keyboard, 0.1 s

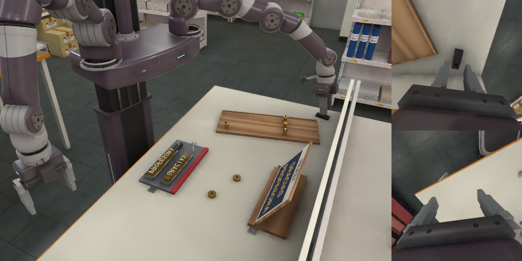R -360 577 567, 0 100 1, 69 -1 73, 94. L 531 710 1176, 16 98 -13, 63 0 78, 36. Base. Camera 751, -1 57 82, 100 2 0

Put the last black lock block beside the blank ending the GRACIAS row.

L> f4 s1
